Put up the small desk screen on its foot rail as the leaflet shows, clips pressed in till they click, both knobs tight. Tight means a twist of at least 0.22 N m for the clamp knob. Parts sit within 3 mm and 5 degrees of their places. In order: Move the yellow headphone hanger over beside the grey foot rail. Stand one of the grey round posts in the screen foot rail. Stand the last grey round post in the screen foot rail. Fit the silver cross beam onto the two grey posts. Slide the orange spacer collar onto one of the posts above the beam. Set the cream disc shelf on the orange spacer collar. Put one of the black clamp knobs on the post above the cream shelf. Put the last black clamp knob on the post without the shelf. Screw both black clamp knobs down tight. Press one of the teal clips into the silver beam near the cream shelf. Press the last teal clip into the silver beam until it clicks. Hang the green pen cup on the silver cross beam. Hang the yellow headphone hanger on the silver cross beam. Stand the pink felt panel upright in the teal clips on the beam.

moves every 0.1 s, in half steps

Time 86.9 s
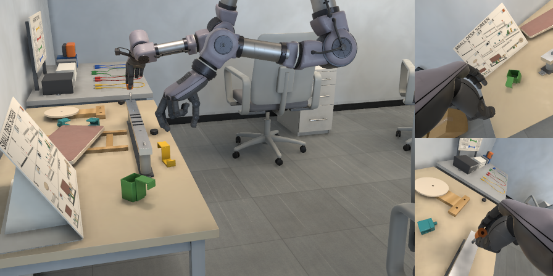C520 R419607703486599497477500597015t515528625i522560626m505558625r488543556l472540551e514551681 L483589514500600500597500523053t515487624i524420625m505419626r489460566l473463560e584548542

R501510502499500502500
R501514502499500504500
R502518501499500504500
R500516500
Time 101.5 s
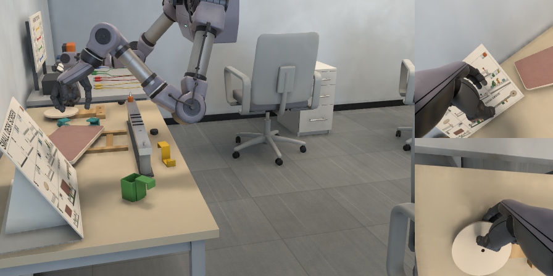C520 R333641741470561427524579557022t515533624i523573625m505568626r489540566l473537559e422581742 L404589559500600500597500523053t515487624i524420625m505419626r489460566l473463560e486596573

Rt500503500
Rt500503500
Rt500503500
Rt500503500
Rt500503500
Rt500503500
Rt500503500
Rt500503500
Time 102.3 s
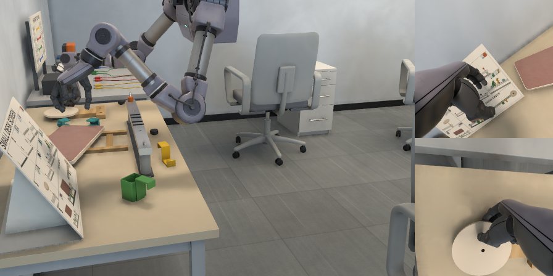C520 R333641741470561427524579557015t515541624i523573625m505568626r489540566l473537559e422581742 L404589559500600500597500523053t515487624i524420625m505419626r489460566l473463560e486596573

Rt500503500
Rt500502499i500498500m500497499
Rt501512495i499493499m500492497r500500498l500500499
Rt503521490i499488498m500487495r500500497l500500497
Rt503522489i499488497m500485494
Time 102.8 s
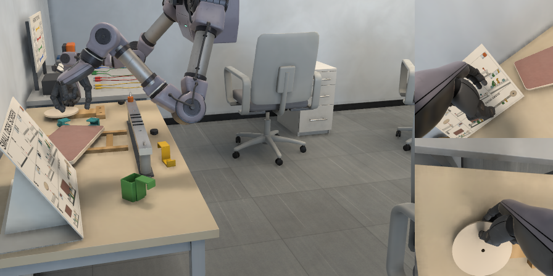C520 R332641741470561427523579557007t515545622i522568625m505566625r489540563l473537557e422581742 L404589559500600500597500523053t515487624i524420625m505419626r489460566l473463560e486596573

Rm500485494r500500497l500500498
Rr500500497l500500498
Rt503520490l500500498
Rr500501497l500500498
hold
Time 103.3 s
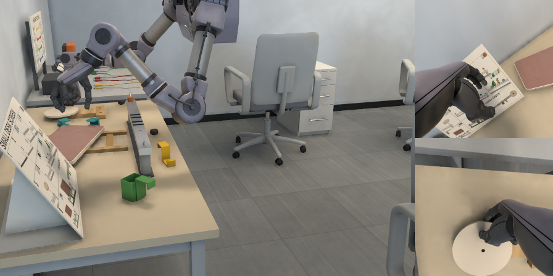C520 R332641741470561427523579556006t515546622i522567624m505565625r488541559l473537554e422581742 L404589559500600500597500523053t515487624i524420625m505419626r489460566l473463560e486596573

Rr500501497l500501498
R501502498
hold
Rr500501499l500501499
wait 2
R506498498497500503500l500501499
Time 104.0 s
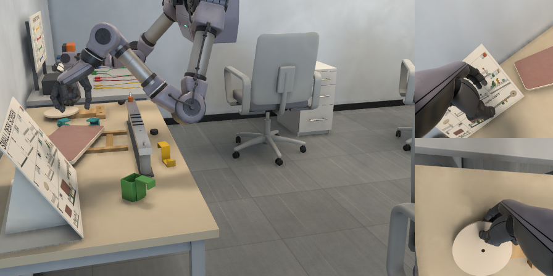C520 R332641741470561427523579556006t515546622i522567624m505565625r488542556l472539552e422582742 L404589559500600500597500523053t515487624i524420625m505419626r489460566l473463560e486596573

R508494500491500506500
R514488505483502513500
R515480509475502517500
R517476510472500518500t503517492i500493498m500487495
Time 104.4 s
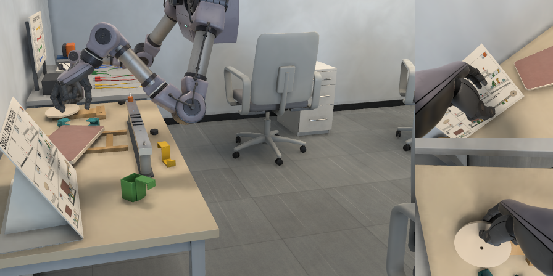C520 R335638741464547420515588545003t515547622i522566624m505564625r488542556l472540551e429584750 L404589559500600500597500523053t515487624i524420625m505419626r489460566l473463560e486596573

R517474510470500520500t503519491i500493498m500487494
R517474510467500523500
R519474509466500521500t502520490m500488495
R517474510468502521500i500493499
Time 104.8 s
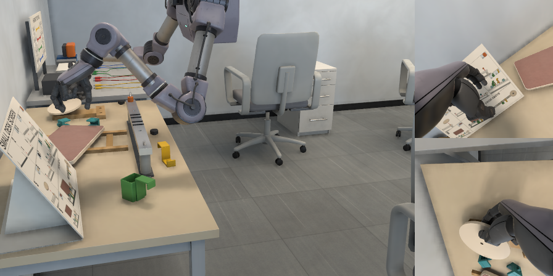C520 R339632743459522412502597524003t516546623i522565624m505562624r488542556l472540551e439583762 L404589559500600500597500523053t515487624i524420625m505419626r489460566l473463560e486596573

R515476509470502520500
R510482508477500516500
R506486507486500510500
R501492504493500504500
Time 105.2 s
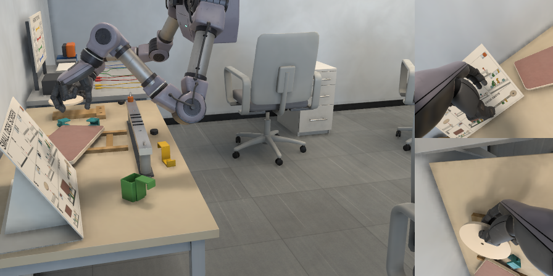C520 R341628744456506410492599511003t515546623i522564624m505562624r488542556l472540551e445581770 L404589559500600500597500523053t515487624i524420625m505419626r489460566l473463560e486596573

hold
R500500500498500501500
hold
hold
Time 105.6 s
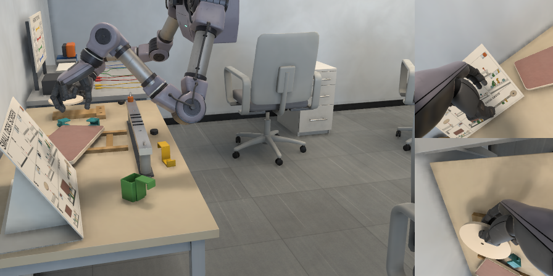C520 R341628744456505410492599510003t515546623i522564624m505562624r488542556l472540551e445581770 L404589559500600500597500523053t515487624i524420625m505419626r489460566l473463560e486596573

hold
R500498500
hold
R499498502
hold
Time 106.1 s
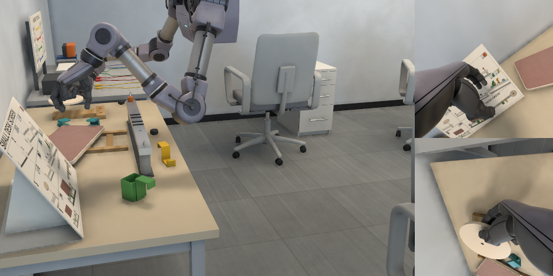C520 R341627744456505410492599510003t515546623i522564624m505562624r488542556l472540551e445581770 L404589559500600500597500523053t515487624i524420625m505419626r489460566l473463560e486596573

hold
hold
R504490501
R511478503t502521490m500489497
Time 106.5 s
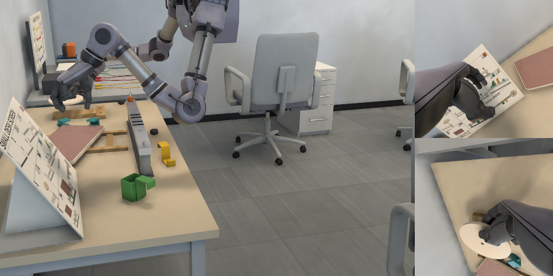C520 R341627744456505410492599510003t515546623i522564624m505562624r488542556l472540551e445580771 L404589559500600500597500523053t515487624i524420625m505419626r489460566l473463560e486596573

R520458507
R529438509
R540416510498498499500t502522489i500492497m500487495
R550404510498496499500
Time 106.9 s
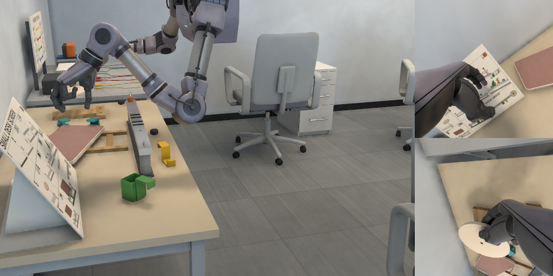C520 R347614746456505410492599510003t515546623i522564624m505563625r488542556l472540551e453571783 L404589558500600500597500523053t515487624i524420625m505419626r489460566l473463560e486596573

R560412499498488499500
R568426484498480499500
R578448465498468499500
R582468451498458501500
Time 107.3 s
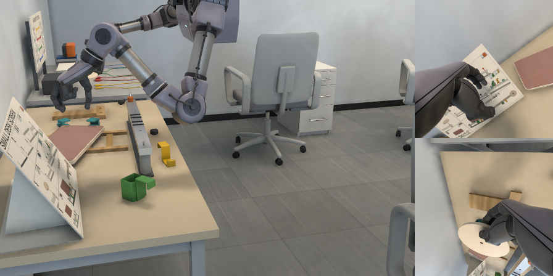C520 R362599742468505405492599508003t514546623i522564623m505563625r488542556l472540551e456542799 L404589559500600500597500523053t515487624i524420625m505419626r489460566l473463560e486596573

R588484440498448501500
R594492432498442501500
R593498428498442501500
R596500425498442501500
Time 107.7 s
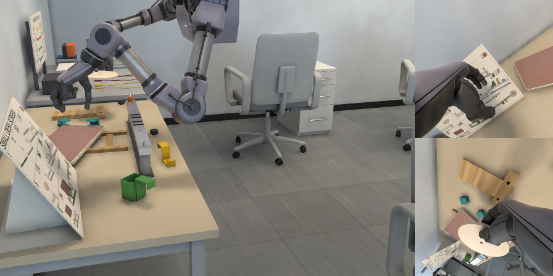C520 R379597730501505400490599504003t514546623i522564623m505563625r488542556l472540551e456539799 L404589559500600500597500523053t515487624i524420625m505419626r489460566l473463560e486596573

R590502427498444501500
R585506430500446500500
R571514440500454500500
R556526452498464501500
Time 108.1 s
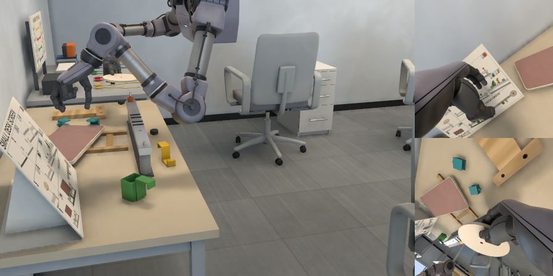C520 R401599714542505409489599500003t514546623i522564623m505563625r488542556l472540551e459558793 L404589559500600500597500523053t515487624i524420625m505419626r489460566l473463560e486597573

R537536469498476501500
R522540482500486500500
R508536492t504522489i500493498
R501530498500498500500
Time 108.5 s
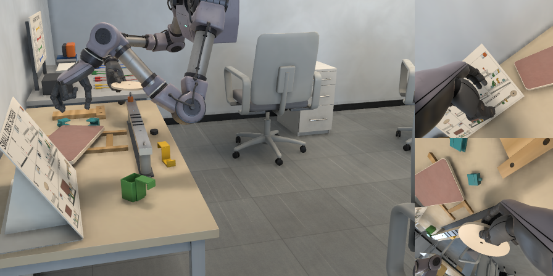C520 R407606709553504415489599498003t514546623i522564623m505563625r488542556l472540551e462573784 L404589559500600500597500523053t515487624i524420625m505419626r489460566l473463560e486597573

R500520500
R500510500
hold
R498500501
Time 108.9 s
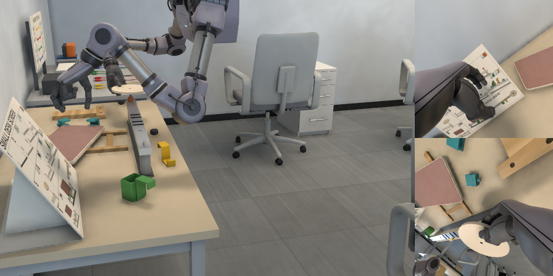C520 R407609709553504415489599498003t515546623i522564624m505563625r488542556l472540551e462576782 L404589559500600500597500523053t515487624i524420625m505419626r489460566l473463560e486596573

hold
hold
R500500500
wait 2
R501504502501500498500
R501508502500500494500
R501512502500500494500
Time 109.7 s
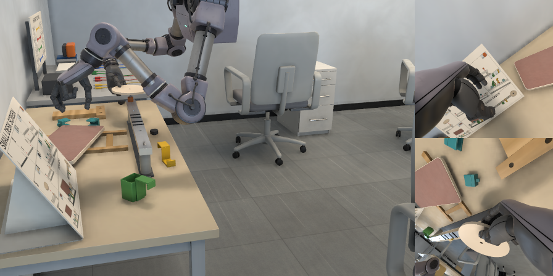C520 R407610710553504415490600499003t515546623i522564624m505563625r488542556l472540551e462577781 L404589559500600500597500523053t515487624i524420625m505419626r489460566l473463560e486596573

R501514502502500493500
R501514502
R501514502
R500512500
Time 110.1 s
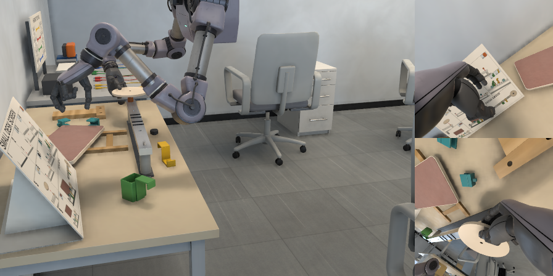C520 R407613710553503415494600500003t515546623i522564624m505563625r488542556l472540551e463580778 L404589559500600500597500523053t515487624i524420625m505419626r489460566l473463560e486596573

R500508500
hold
hold
hold
R500502500
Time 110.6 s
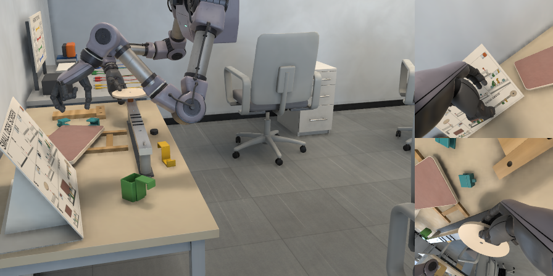C520 R407614710553503415494600500003t515546623i522564624m505563625r488542556l472540551e463581778 L404589559500600500597500523053t515487624i524420625m505419626r489460566l473463560e486596573

R500506500
R500512500
R500514500
R500512500
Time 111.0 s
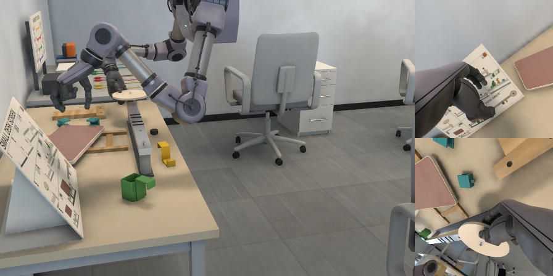C520 R407616710553503415494600500003t515546623i522564624m505563625r488542556l472540551e463582776 L404589559500600500597500523053t515487624i524420625m505419626r489460566l473463560e486596573

R500508500
R500504500
hold
hold
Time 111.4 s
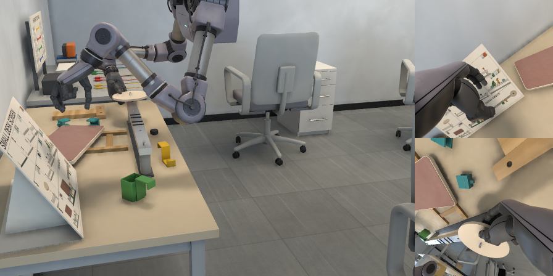C520 R407618710553503415494600500003t515546623i522564624m505562625r488542556l472540551e463583775 L404589559500600500597500523053t515487624i524420625m505419626r489460566l473463560e486596573

R498500501t501512495i500497499m500493497
Rt499500500i500499500m500499500
R496500501t500499500i500501500m500501500
hold
R496500501t500500499i500501500m500501500
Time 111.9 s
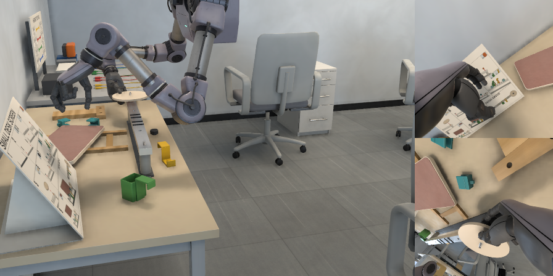C520 R407618710553503415494600500007t515543624i522565624m505564625r488542556l472540551e463583775 L404589559500600500597500523053t515487624i524420625m505419626r489460566l473463560e486596573

R497500503i500502500m500501500
Rt500496500i500505501m500505500
Rt501485500i501511501m500508500r500498505l500499504
Rt501479501i501513501m500510500r500497506
